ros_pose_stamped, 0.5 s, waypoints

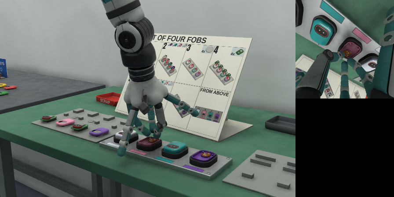R 383 -414 848, 25 -7 -97, 56 83 8, 13, tips 0 -15 147, 113 -36 129, 8 11 147, -9 12 147, -112 -36 130. Base. Camera -388 -700 1138, 90 35 -24, 36 -93 -1
pose: {position: {x: 0.3830, y: -0.4143, z: 0.8477}, orientation: {x: 0.295, y: 0.947, z: 0.003, w: 0.130}}
gripper: {position: 0.0129}
thumb: {thumb_x: 0.0000, thumb_y: -0.0147, thumb_z: 0.1467}
index: {index_x: 0.1128, index_y: -0.0364, index_z: 0.1291}
middle: {middle_x: 0.0082, middle_y: 0.0113, middle_z: 0.1468}
ring: {ring_x: -0.0089, ring_y: 0.0117, ring_z: 0.1467}
little: {little_x: -0.1119, little_y: -0.0365, little_z: 0.1297}
base: {forward: 0.0000, left: 0.0000, turn_left: 0.000}

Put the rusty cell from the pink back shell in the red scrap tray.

pose: {position: {x: 0.3817, y: -0.4135, z: 0.8368}, orientation: {x: 0.294, y: 0.947, z: 0.003, w: 0.130}}
gripper: {position: 0.0128}
thumb: {thumb_x: 0.0000, thumb_y: -0.0147, thumb_z: 0.1469}
index: {index_x: 0.1123, index_y: -0.0369, index_z: 0.1292}
middle: {middle_x: 0.0083, middle_y: 0.0116, middle_z: 0.1469}
ring: {ring_x: -0.0091, ring_y: 0.0115, ring_z: 0.1470}
little: {little_x: -0.1123, little_y: -0.0365, little_z: 0.1293}
base: {forward: -0.0002, left: 0.0000, turn_left: 0.000}
